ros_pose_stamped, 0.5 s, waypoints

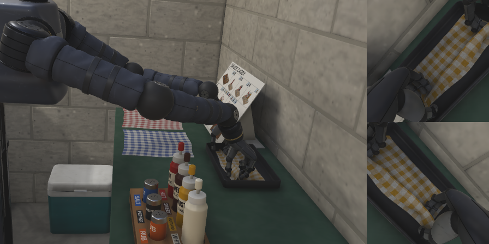R 676 -76 27, -18 -4 -98, 96 21 -19, 28, tips 15 26 124, 23 69 125, 6 69 125, -10 40 66, -22 39 60. L 669 127 28, -19 3 -98, -96 20 19, 30, tips 15 -25 124, 21 -70 125, 4 -71 125, -13 -70 121, -28 -72 109. Base. Camera 300 -1231 605, 15 93 -33, 99 -13 9
right_pose: {position: {x: 0.6756, y: -0.0757, z: 0.0268}, orientation: {x: -0.625, y: -0.775, z: 0.072, w: 0.058}}
right_gripper: {position: 0.0279}
right_thumb: {thumb_x: 0.0151, thumb_y: 0.0263, thumb_z: 0.1241}
right_index: {index_x: 0.0233, index_y: 0.0691, index_z: 0.1251}
right_middle: {middle_x: 0.0062, middle_y: 0.0692, middle_z: 0.1249}
right_ring: {ring_x: -0.0098, ring_y: 0.0402, ring_z: 0.0657}
right_little: {little_x: -0.0216, little_y: 0.0394, little_z: 0.0596}
left_pose: {position: {x: 0.6685, y: 0.1269, z: 0.0275}, orientation: {x: 0.628, y: -0.772, z: -0.073, w: 0.063}}
left_gripper: {position: 0.0302}
left_thumb: {thumb_x: 0.0152, thumb_y: -0.0251, thumb_z: 0.1241}
left_index: {index_x: 0.0209, index_y: -0.0697, index_z: 0.1253}
left_middle: {middle_x: 0.0038, middle_y: -0.0709, middle_z: 0.1252}
left_ring: {ring_x: -0.0127, ring_y: -0.0697, ring_z: 0.1214}
left_little: {little_x: -0.0279, little_y: -0.0719, little_z: 0.1092}
base: {forward: 0.0000, left: 0.0000, turn_left: 0.000}

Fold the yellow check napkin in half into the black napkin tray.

right_pose: {position: {x: 0.6654, y: -0.0754, z: 0.0264}, orientation: {x: -0.624, y: -0.775, z: 0.076, w: 0.060}}
right_gripper: {position: 0.0198}
right_thumb: {thumb_x: 0.0146, thumb_y: 0.0286, thumb_z: 0.1241}
right_index: {index_x: 0.0233, index_y: 0.0642, index_z: 0.1242}
right_middle: {middle_x: 0.0062, middle_y: 0.0658, middle_z: 0.1247}
right_ring: {ring_x: -0.0097, ring_y: 0.0402, ring_z: 0.0659}
right_little: {little_x: -0.0210, little_y: 0.0395, little_z: 0.0596}
left_pose: {position: {x: 0.6583, y: 0.1267, z: 0.0271}, orientation: {x: 0.628, y: -0.772, z: -0.073, w: 0.063}}
left_gripper: {position: 0.0163}
left_thumb: {thumb_x: 0.0161, thumb_y: -0.0362, thumb_z: 0.1217}
left_index: {index_x: 0.0209, index_y: -0.0620, index_z: 0.1240}
left_middle: {middle_x: 0.0039, middle_y: -0.0659, middle_z: 0.1242}
left_ring: {ring_x: -0.0127, ring_y: -0.0623, ring_z: 0.1214}
left_little: {little_x: -0.0275, little_y: -0.0648, little_z: 0.1093}
